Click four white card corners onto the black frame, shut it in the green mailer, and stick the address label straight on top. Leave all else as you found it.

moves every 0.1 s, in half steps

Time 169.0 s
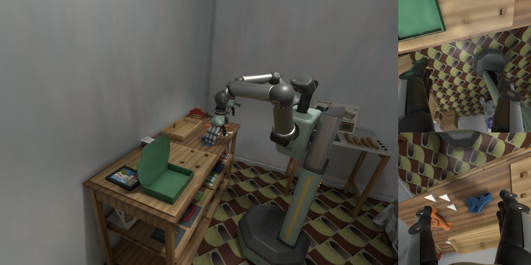C525 R568637618501600500436500423126t500425645i523574647m500574647r477574647e645556621 L534626502500600500563500577126t500576645i523426647m500426647r477426647e591547450

R503498501 L503498501
R503496501 L503494501
R504488500e497492499 L503488501e496490502
R504478500e497480499 L504478500e496480502
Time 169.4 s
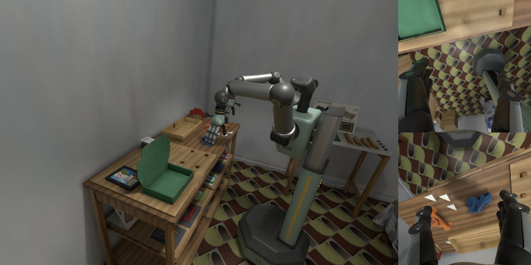C525 R568635618501600500436500423126t500425645i523574647m500574647r477574647e645556621 L534625502500600500563500577126t500576645i523426647m500426647r477426647e591547450

R504468500e497470499 L504468500e496468502
R504460500e496464497 L504460500e497462504
R503452501e495460496 L503452501e498456505
R503446501e496456493 L503444501e501452506
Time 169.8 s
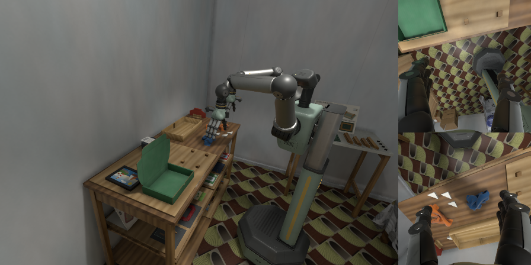C525 R568626618501600500436500423126t500425645i523574647m500574647r477574647e645548621 L534616502500600500563500577126t500576645i523426647m500426647r477426647e591539451

R503448501e497456495 L503446501e501452506
R504454500e496460497 L504454500e497458504
R504462500e496464500 L504460500e494462501
R503460501e496462497 L503460501e494460501
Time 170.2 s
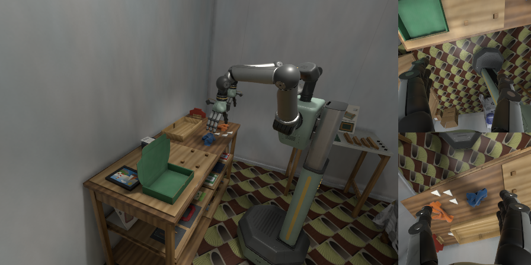C525 R568616618501600500436500423126t500425645i523574647m500574647r477574647e645538621 L534606502500600500563500577126t500576645i523426647m500426647r477426647e591529451

R503458501e496460497 L502458499e497458504
R503454501e496458497 L504454498e497456504
R504454500e496460497 L504452500e497456504
R504458500e496462497 L505456502e495458503
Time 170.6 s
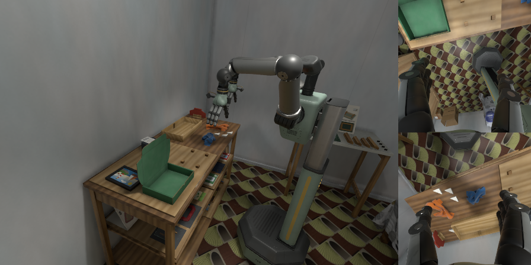C525 R568606618501600500436500423126t500425645i523574647m500574647r477574647e645529620 L534596502500600500563500577126t500576645i523426647m500426647r477426647e592520451

R504458500e496460497 L503458501e496458505
R504460500e496462500 L503460501e495460503
R504458498e496462497 L503458501e496460502
R503458501e496462497 L504456500e497460504
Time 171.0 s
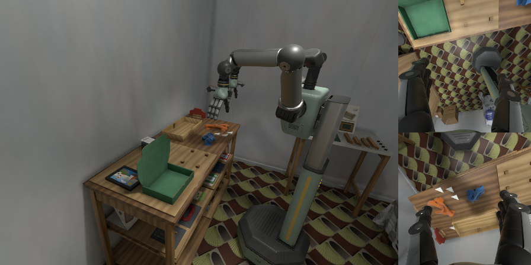C525 R568598618501600500436500423126t500425645i523574647m500574647r477574647e645520621 L534587502500600500563500577126t500576645i523426647m500426647r477426647e591511451

R503456501e496460497 L504456500e497458504
R504460500e496462500 L504458500e495460503
R504458500e495462498 L503458501e495458503
R504456500e496460497 L503456501e497458504
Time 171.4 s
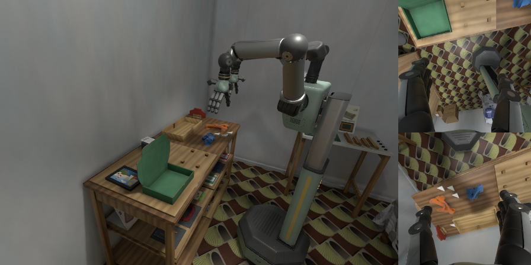C525 R568589618501600500436500423126t500425645i523574647m500574647r477574647e645511621 L534578502500600500563500577126t500576645i523426647m500426647r477426647e591502451

R503456501e496460497 L504456500e497458504
R504458500e496462497 L504456500e496460502
R504460500e495462498 L504460500e495460503
R504468500e495464503 L503468501e491462500
